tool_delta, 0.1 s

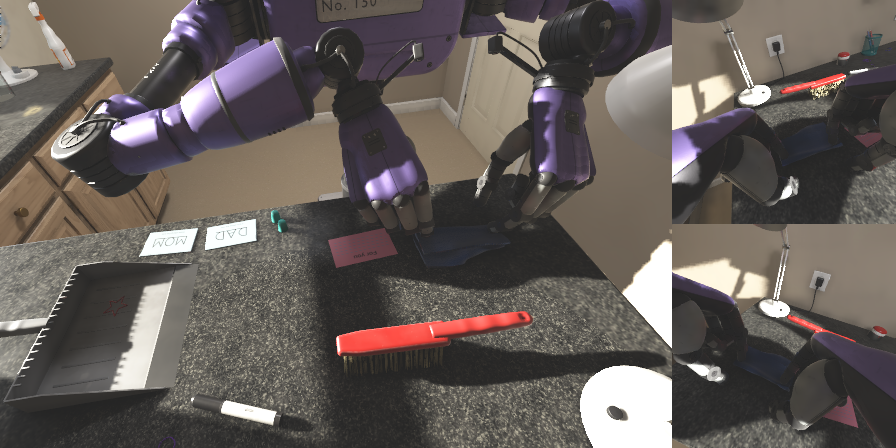R 141 480 495, 36 93 11, 13 7 -99, 24, tips 26 46 218, 26 117 219, 11 76 131, -17 71 116, -37 68 104. L 287 480 501, -38 92 5, -13 -10 99, 25, tips 26 -46 218, 28 -119 219, 8 -75 129, -18 -71 116, -37 -69 104. Camera 1423, -5 70 71, 100 7 0

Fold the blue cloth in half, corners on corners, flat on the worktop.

R499499502500500500501t500500500i500501501m500500500r500500499l501500500 L499501502500500500499t500500500i494504499m500499502r500500500l501500500
